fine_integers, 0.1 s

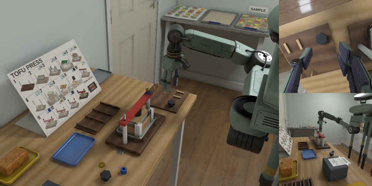R 594 -272 136, 1 1 -100, 30 95 1, 54. Base. Camera 235 795 802, 37 -76 -54, -89 -45 1
59412,-27208,13573,4778,31002,109,5423,0,0,0

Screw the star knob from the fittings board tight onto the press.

58830,-28197,9507,4049,31139,-9,5424,19,24,1
